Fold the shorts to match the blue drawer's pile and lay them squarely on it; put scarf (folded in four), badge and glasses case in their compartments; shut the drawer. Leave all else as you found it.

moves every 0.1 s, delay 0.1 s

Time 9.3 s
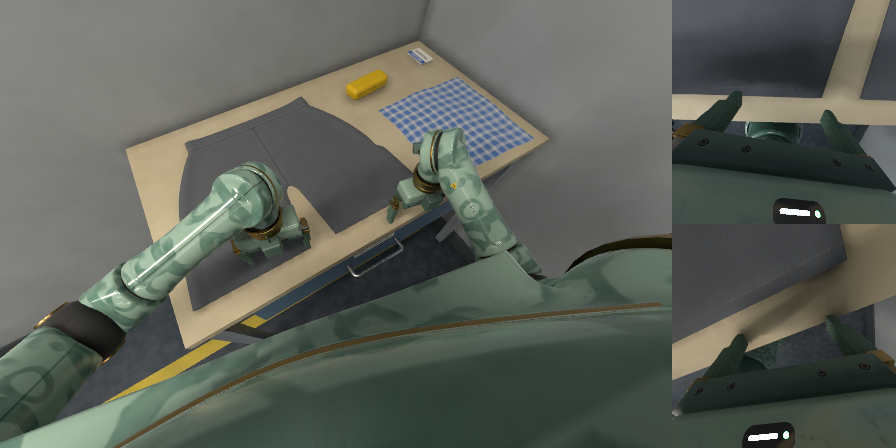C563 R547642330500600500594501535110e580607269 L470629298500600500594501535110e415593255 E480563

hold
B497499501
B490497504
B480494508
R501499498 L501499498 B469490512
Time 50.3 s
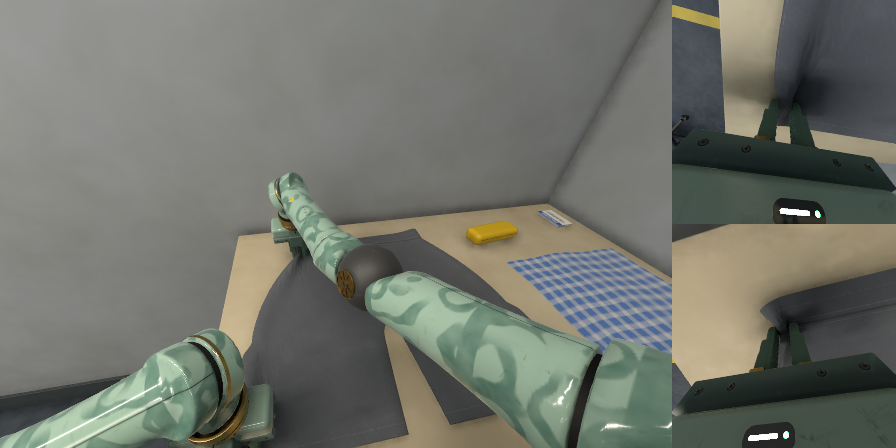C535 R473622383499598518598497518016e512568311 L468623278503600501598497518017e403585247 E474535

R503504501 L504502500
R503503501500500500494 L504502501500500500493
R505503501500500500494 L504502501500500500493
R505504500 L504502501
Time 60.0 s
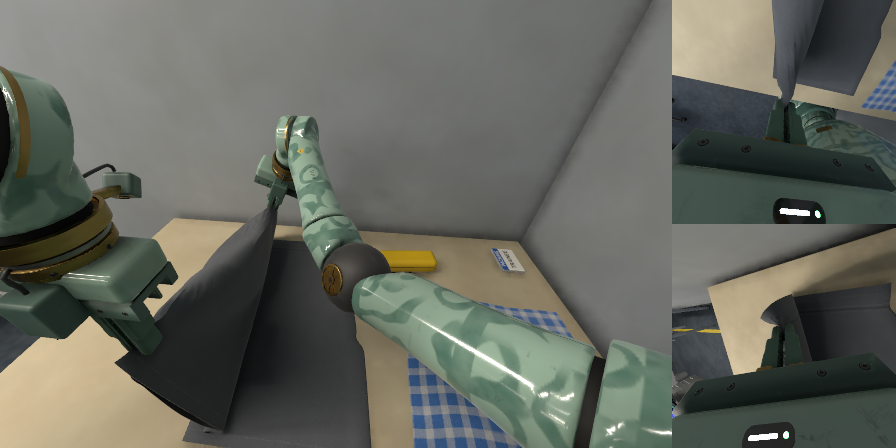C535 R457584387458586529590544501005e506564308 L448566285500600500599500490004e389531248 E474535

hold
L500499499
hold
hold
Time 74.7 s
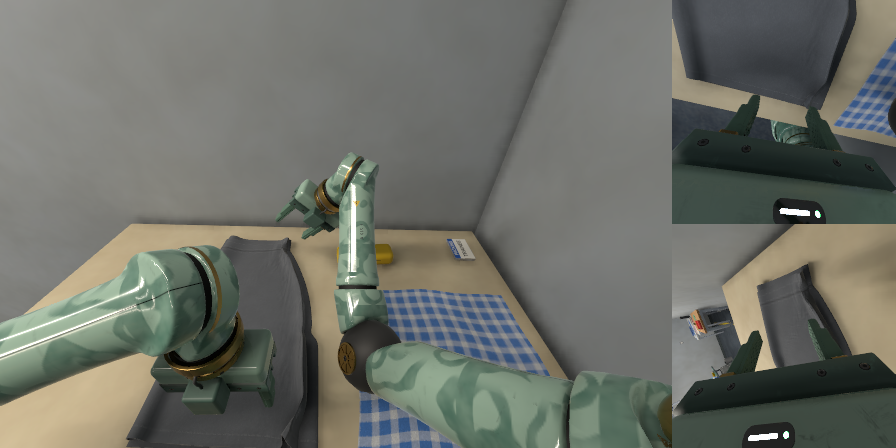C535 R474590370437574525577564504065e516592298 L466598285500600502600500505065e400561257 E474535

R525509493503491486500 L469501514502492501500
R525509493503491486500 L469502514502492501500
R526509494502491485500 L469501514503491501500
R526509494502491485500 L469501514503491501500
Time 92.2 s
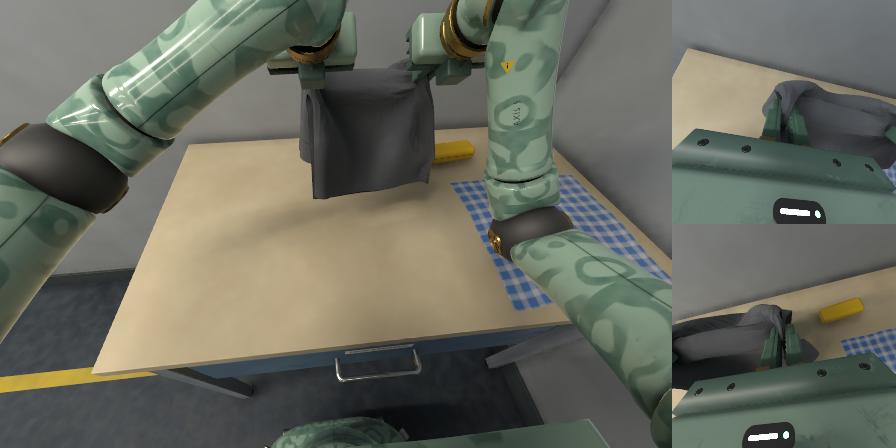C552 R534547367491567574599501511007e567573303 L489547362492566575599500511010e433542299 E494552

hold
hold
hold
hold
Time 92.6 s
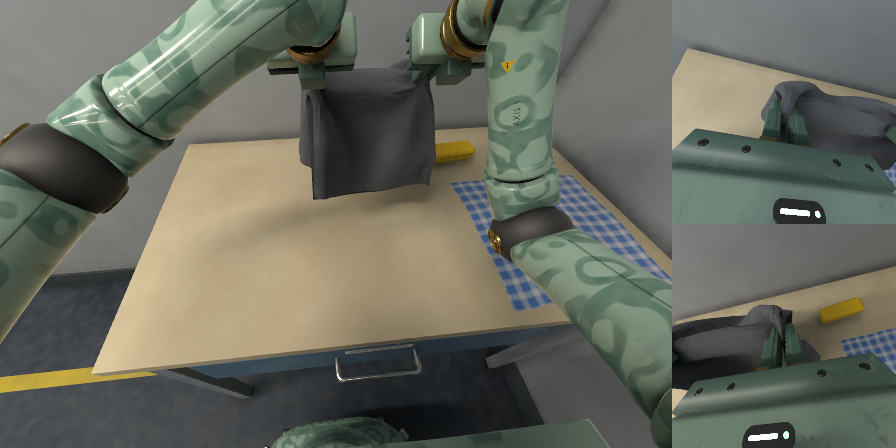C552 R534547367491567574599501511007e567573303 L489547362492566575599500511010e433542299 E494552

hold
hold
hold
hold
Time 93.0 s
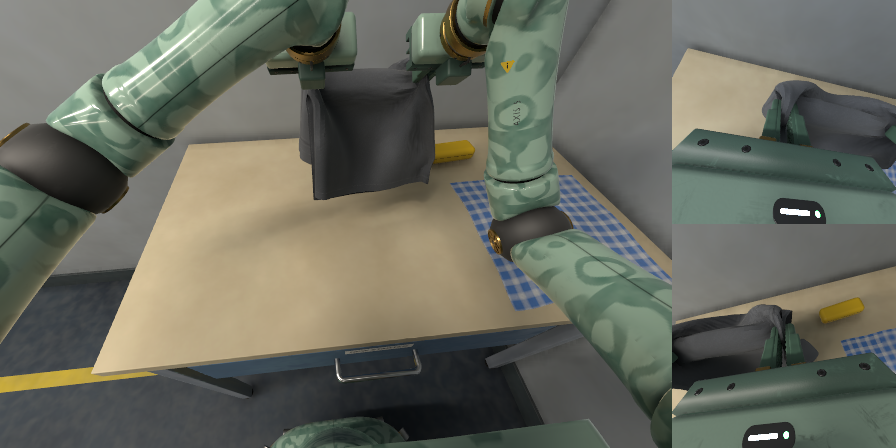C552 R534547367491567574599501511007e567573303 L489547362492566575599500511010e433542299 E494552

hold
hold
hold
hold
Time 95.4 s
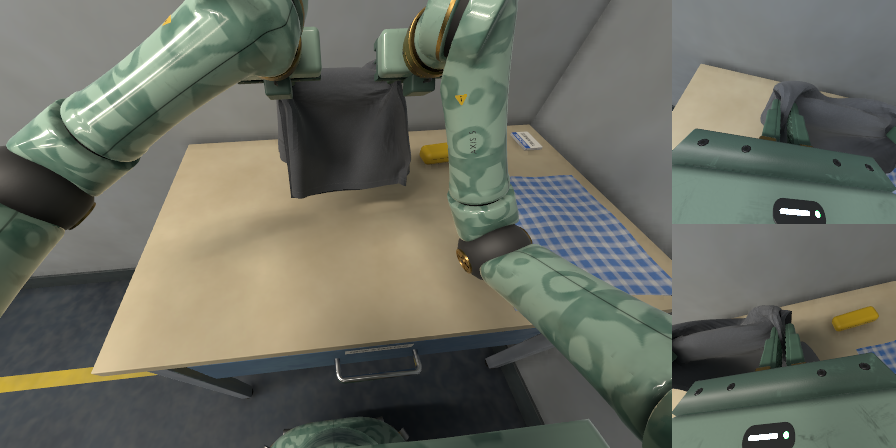C552 R521547366490555583599500512007e553581298 L476547361491555583599500511010e417548295 E494552

R479506498507501500500e471518481 L478506499507499501500
R483510498506500500500e475518480 L481509499506499501500
R488515499504500500500e486518482 L486514498504500501500
R492518498503500500500e494517484 L491518498502500501500
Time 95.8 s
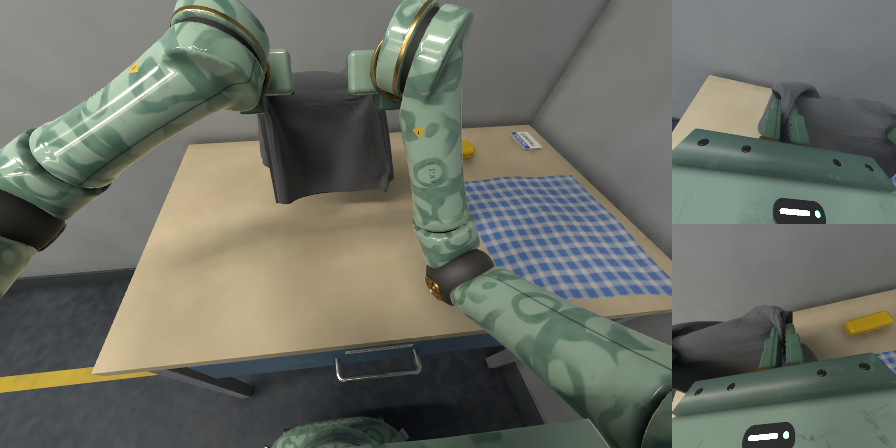C552 R513551366490547588599499511007e543588291 L467550361490547588599500511010e409553291 E494552

R496519495e499516484 L495519496
R499519491e503516484 L498519492
R501518487e505515484 L501517487
R502516485e505515484 L502516484
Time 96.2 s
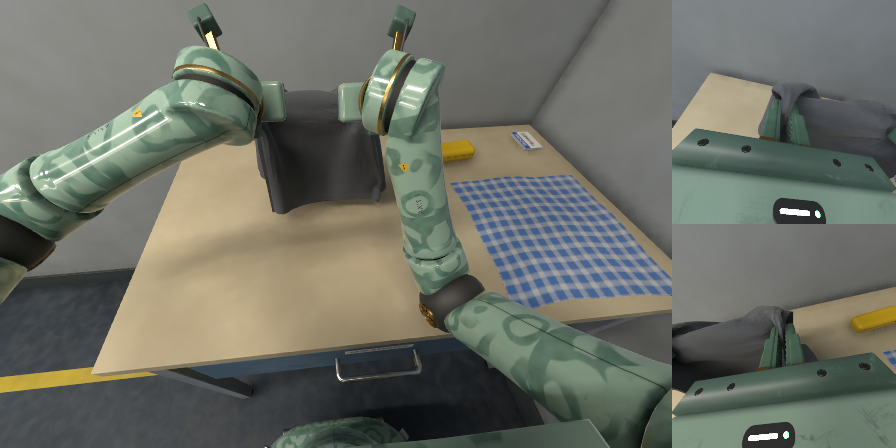C552 R511559363490545589599500511007e544595284 L466559358490546588599501511010e406558288 E494552

R502512486e504512487 L501512485
R502508488e504509491 L501509488
R501504493
L500500498
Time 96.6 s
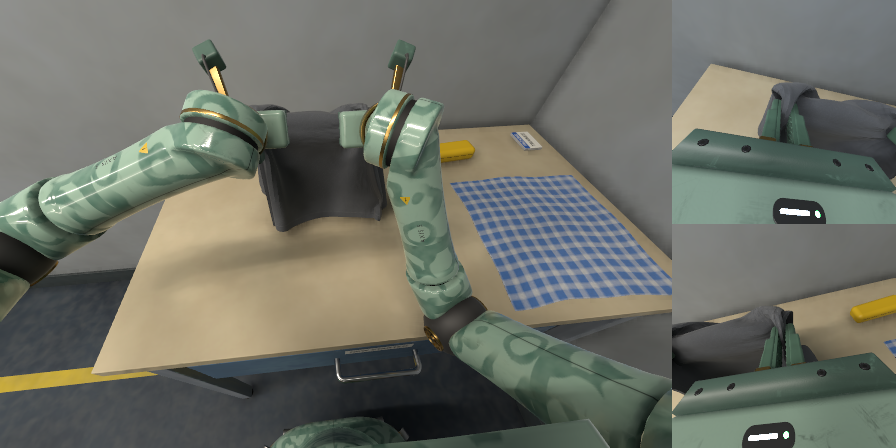C552 R512564358490545589599500511007e545599280 L466564353490546588599500511010e405561287 E494552

L500499499
hold
hold
hold
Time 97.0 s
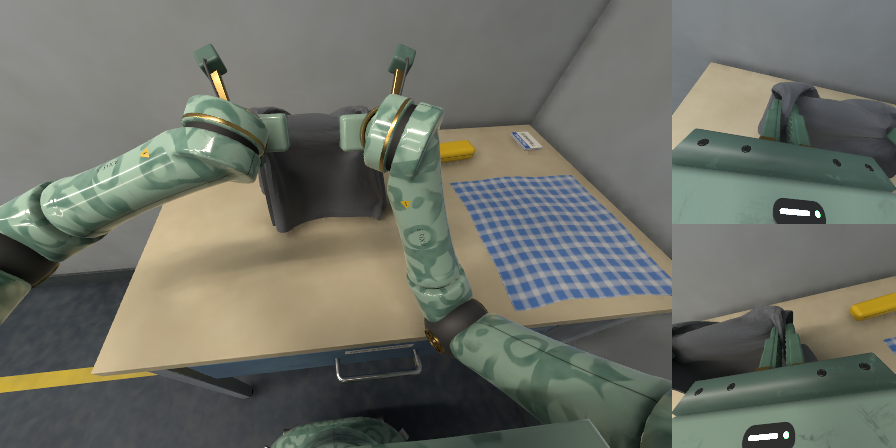C552 R512564358490545589599500511007e545599279 L466564353490546588599501511010e405562286 E494552

hold
hold
B495500500
B484500500
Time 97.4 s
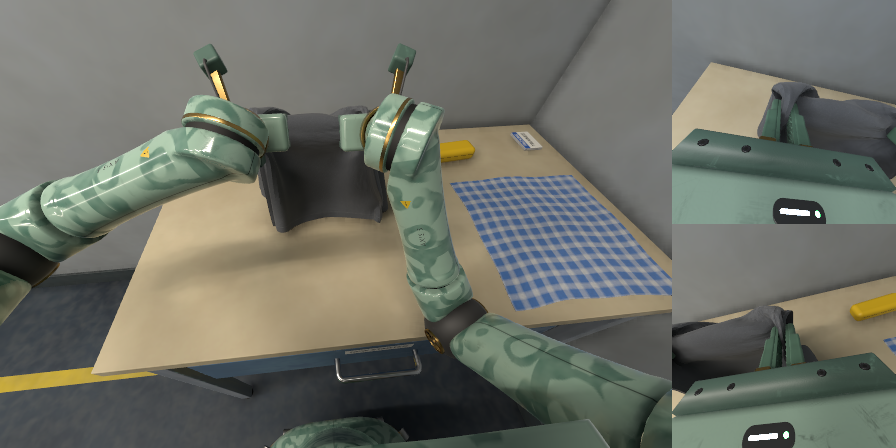C552 R512564358490545589599500511007e545599279 L466564353490546588599501511010e405561286 E494552

B469500500
R501496495 B457500500
B447500500
B441500500
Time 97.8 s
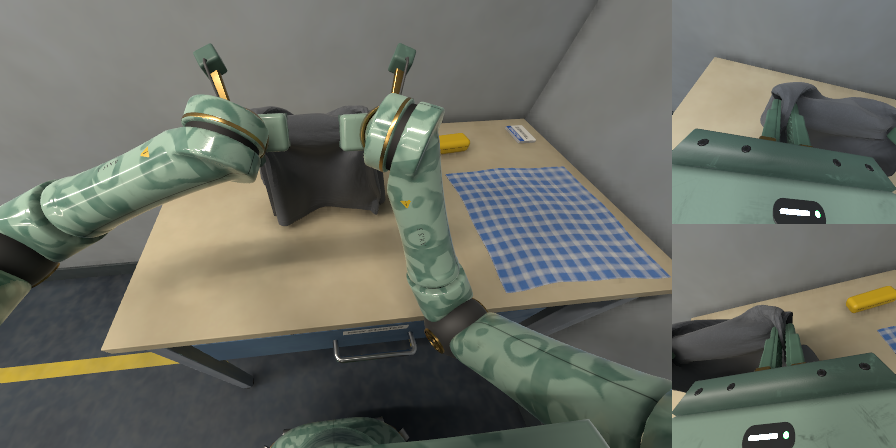C552 R512564358490545589599500511007e546599276 L466564353490546588599501511010e406561283 E494552

B439500500
B442500501
B449500501
B458500500
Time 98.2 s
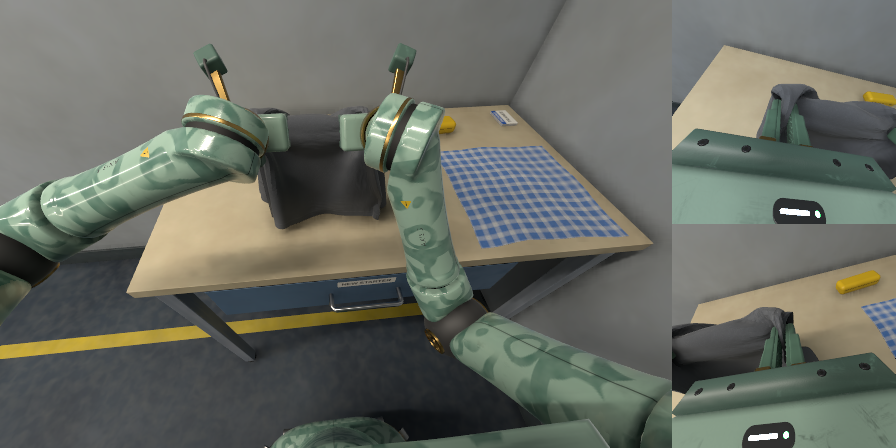C552 R512564358490545589599500511007e545599278 L466564353490546588599501511010e406562285 E494552

B470500500
B485500500
hold
hold
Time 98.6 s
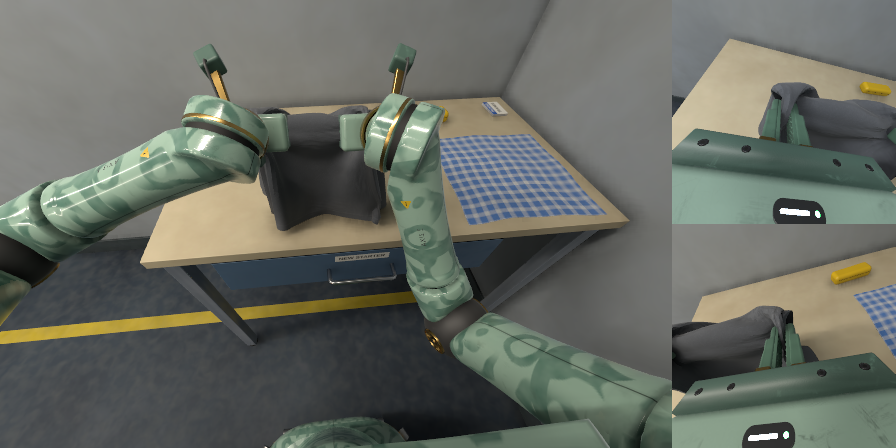C551 R512564358490545589599500511007e545599280 L466564353490546588599501511010e405562287 E494552

hold
hold
hold
hold
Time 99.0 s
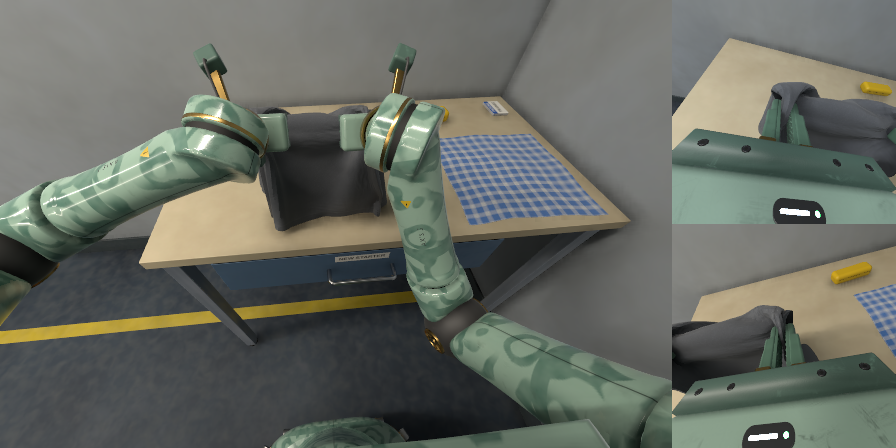C552 R512564358490545589599500511007e545599280 L466564353490546588599501511010e405561287 E494552

hold
hold
L500499499
hold
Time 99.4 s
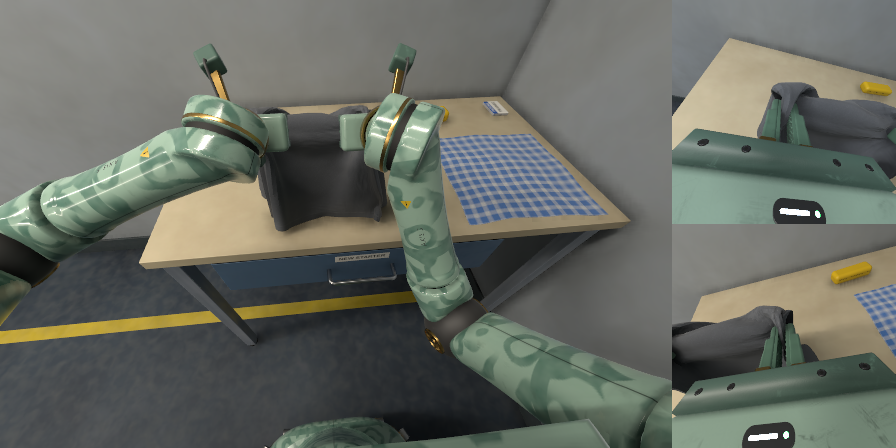C552 R512564358490545589599500511007e545599280 L466564353490546588599501511010e405562287 E494552

hold
hold
R500498499 L500498499
R500494501 L500493501
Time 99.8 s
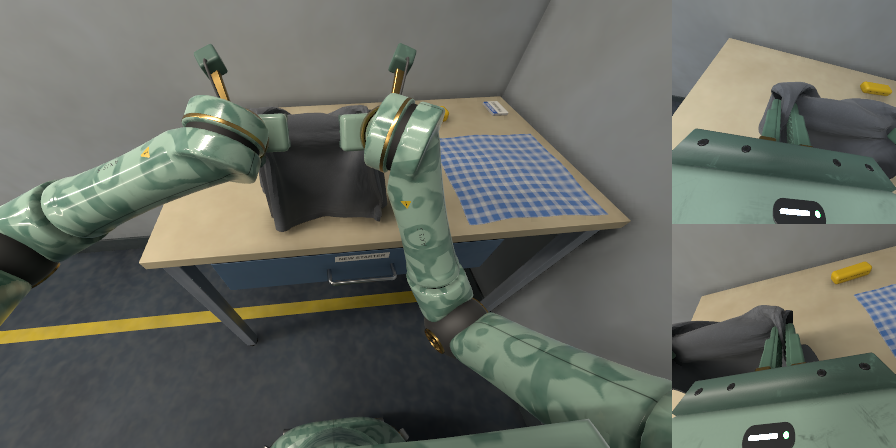C552 R512564358490545589599500511007e545599280 L466564353490546588599501511010e405561287 E494552

R500488503 L499488503
R500482506 L499482506
R499478508 L499478508
R499477509e497482518 L499476509501500500500
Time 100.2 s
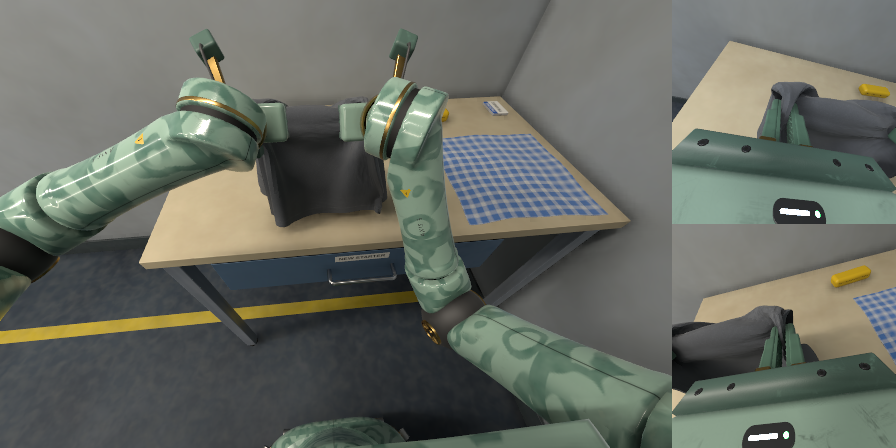C552 R511559360490545589599500511007e543594285 L466558355490546588599501511010e407558288 E494552

R499479511e498482518 L498479511
R499483514500500501500e497485514 L498483515
R499487518e495487511 L498488518
R498490521e495487509 L498490521
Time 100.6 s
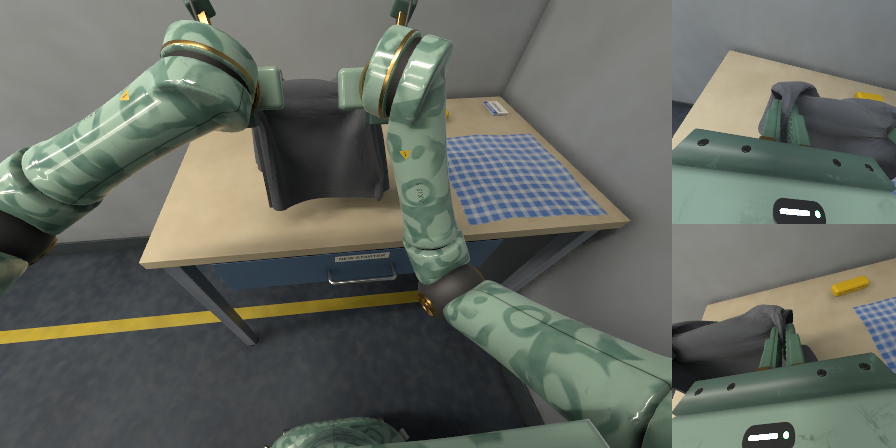C552 R511551366490546588599500511007e541587291 L465551361490546588599501511010e408553290 E494552

R498493523e495488508 L498493522
R498494523e495489507 L497494523
R498495523e495489507 L497495524
R498497524501500500500e495490506 L497496524502500500500
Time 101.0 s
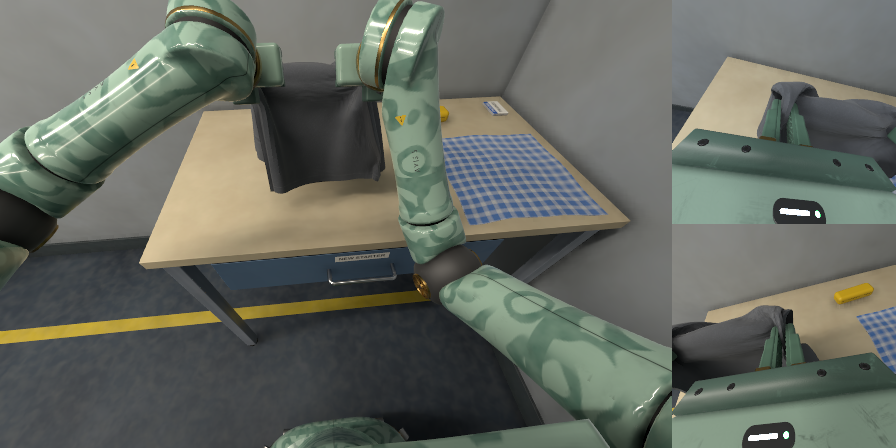C552 R509548376490546588599500511007e539582294 L464548371490546588599501511010e411550292 E494552

R498498524502500500500e496492505 L497498523
R498500523503500500500e496493503 L497501523502500500500
R498503523503500500500e496495502 L497502524503500500500
R498505522503500500500e497496501 L498504522503500500500
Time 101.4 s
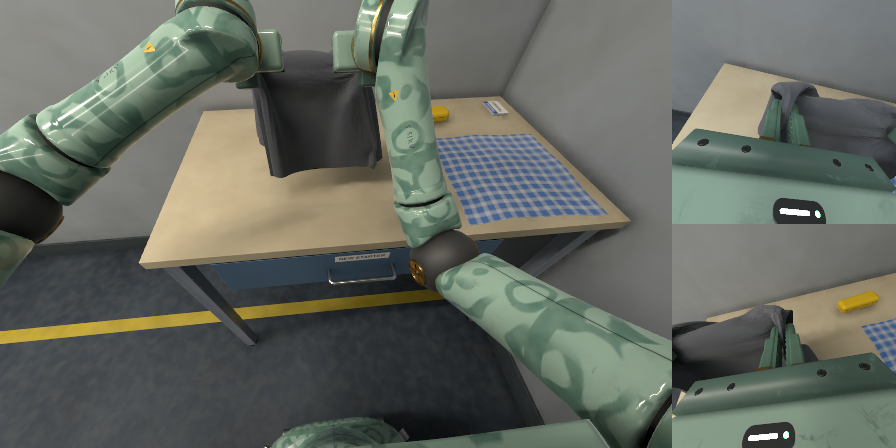C552 R508548386490544589599500511007e537579296 L463548381490544589599500511010e413549293 E494552

R499507519503500500500e498498500 L498507519503500501500
R499511513e499503498 L498511513
R500516507e500508495 L499516506
R501519501501500500500e501513492 L500520500501500500500
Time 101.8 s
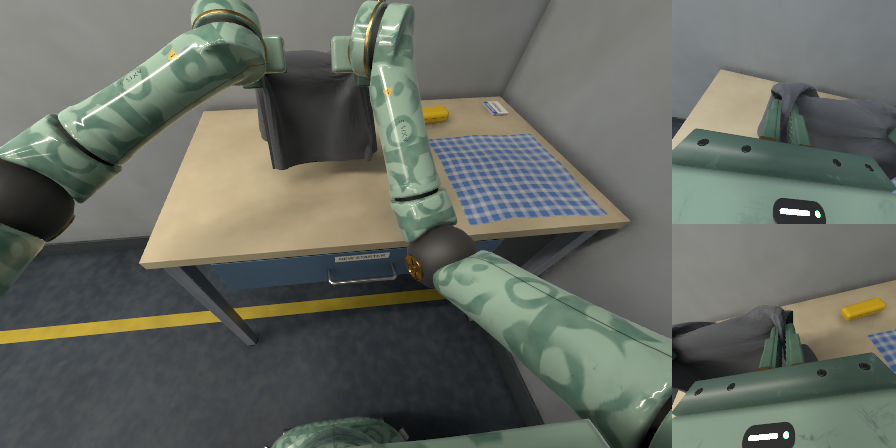C552 R507552394490542590599500511007e537579296 L462552389490541590599500511010e415550294 E494552

R501520495e502516489 L500521495
R501521489e503519486 L501521489
R502519485e503519485 L501518486
R502516482e503519485 L501516482
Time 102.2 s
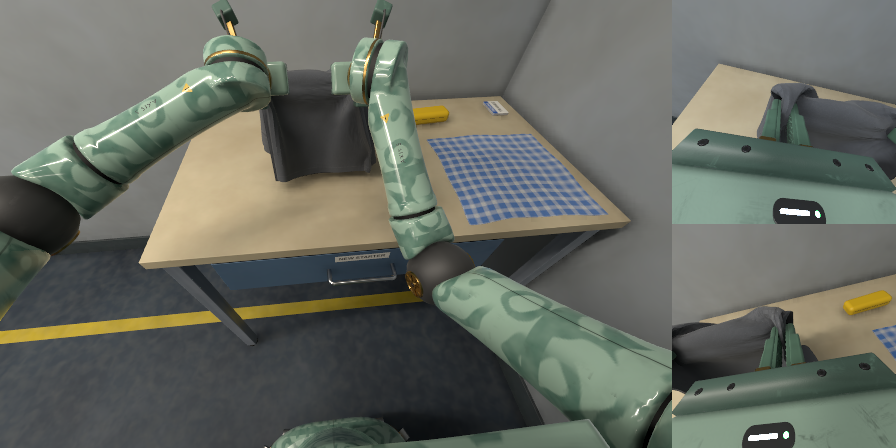C552 R508561391489541591599500511007e538586290 L463561386490541591599500511010e413556292 E494552

R502514480e503518484 L502514480
R502511478e503517484 L502511478
R503509477e503516484 L502509477
R503508476e503515484 L502508476
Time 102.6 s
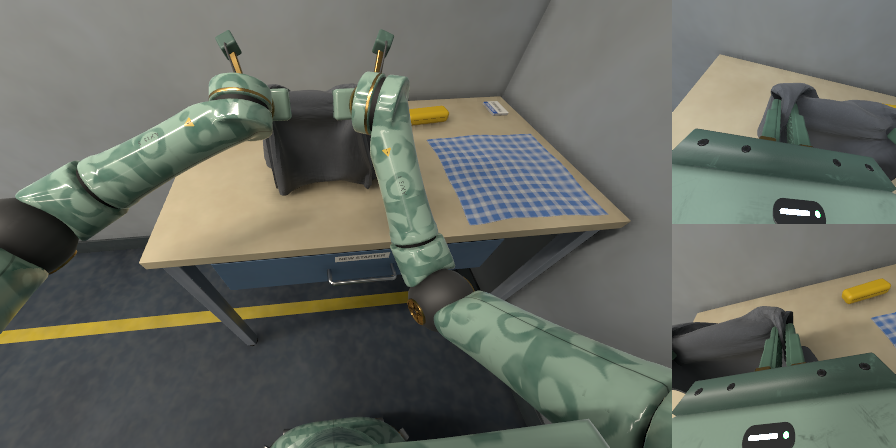C552 R509567383489541591599500512007e539594284 L464567378490541591599500511010e409561289 E494552

R503508476e503515484 L502507476
R503508476e503514484 L502508476
R503509476499501500500e503512484 L502509476499499500500
R503509476498501500500 L502508476498499500500
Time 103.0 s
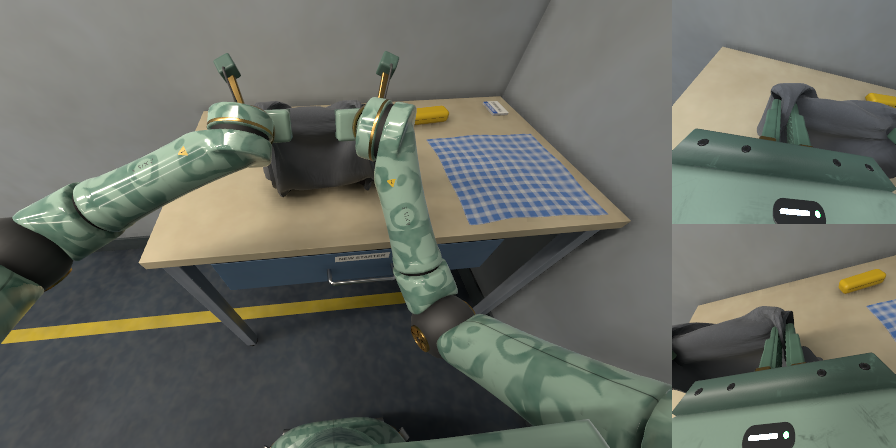C552 R510571373489541591599500511007e540600276 L465571368490541591599500511010e407565286 E494552

R502508477498500499500 L502508477498500500500
R502507480 L502507481
R502505485 L501505486499500500500
R501502492 L501502492
